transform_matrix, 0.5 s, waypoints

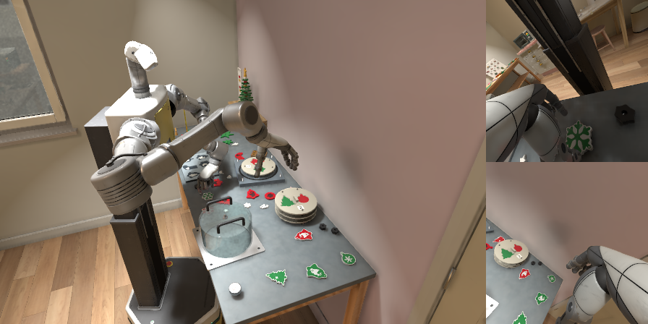R 544 -319 1315, 0 0 -100, 90 43 0, 104, tips 9 -10 133, 25 112 135, 6 113 135, -11 113 131. L 220 200 854, 0 0 -100, 63 77 0, 43, tips 12 -10 134, 16 -92 136, 7 -47 80, -11 -43 71. Base. Camera 488 -1143 1845, -4 85 -52, 100 3 -3
right matrix: -0.426 0.905 0.001 0.544 0.905 0.426 0.000 -0.319 -0.001 0.001 -1.000 1.315; gripper: 0.104; thumb: 0.009 -0.010 0.133; index: 0.025 0.112 0.135; middle: 0.006 0.113 0.135; ring: -0.011 0.113 0.131
left matrix: -0.774 0.634 0.000 0.220 0.634 0.774 0.003 0.200 0.002 0.002 -1.000 0.854; gripper: 0.043; thumb: 0.012 -0.010 0.134; index: 0.016 -0.092 0.136; middle: 0.007 -0.047 0.080; ring: -0.011 -0.043 0.071
base: 0.000 0.000 0.000

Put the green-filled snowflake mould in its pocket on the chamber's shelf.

right matrix: -0.426 0.905 0.001 0.544 0.905 0.426 -0.001 -0.318 -0.001 0.001 -1.000 1.315; middle: 0.007 0.113 0.135
left matrix: -0.801 0.599 -0.008 0.219 0.599 0.800 -0.018 0.201 -0.005 -0.020 -1.000 0.822
